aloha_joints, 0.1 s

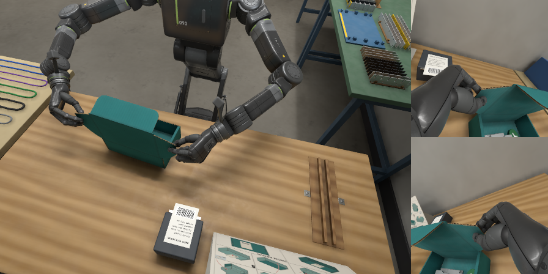R joints 62 55 -63 83 109 -24 36, 621 -220 174, 18 89 -43, 98 -20 0, 0, tips 15 40 124, 21 52 125, 4 53 124, -12 54 122, -28 51 110. L joints 63 40 -60 77 98 -29 40, 642 111 174, 7 -90 -42, -100 -8 0, 0, tips 15 -39 124, 17 -51 125, 6 -43 72, -10 -40 64, -21 -39 58. Torso joints 321. Base. Camera 974 277 762, -56 -11 -82, -26 96 5
[1.095, 0.697, -1.042, 1.340, 1.717, -0.512, 0.704, 0.00, 0.015, -0.039, 0.124, 0.017, -0.051, 0.125, 0.006, -0.043, 0.072, -0.010, -0.040, 0.064, -0.021, -0.039, 0.058, 1.085, 0.966, -1.108, 1.449, 1.908, -0.426, 0.628, 0.00, 0.015, 0.040, 0.124, 0.021, 0.052, 0.125, 0.004, 0.053, 0.124, -0.012, 0.054, 0.122, -0.028, 0.051, 0.110, 0.321, 0.000, 0.000, 0.000]

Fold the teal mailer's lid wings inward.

[1.103, 0.712, -1.066, 1.366, 1.670, -0.485, 0.775, 0.00, 0.017, -0.058, 0.116, 0.021, -0.032, 0.116, 0.006, -0.043, 0.069, -0.010, -0.040, 0.061, -0.020, -0.039, 0.056, 1.109, 0.985, -1.156, 1.478, 1.862, -0.382, 0.705, 0.00, 0.017, 0.058, 0.116, 0.020, 0.041, 0.120, 0.005, 0.048, 0.122, -0.012, 0.049, 0.120, -0.028, 0.050, 0.110, 0.321, 0.000, 0.000, 0.000]
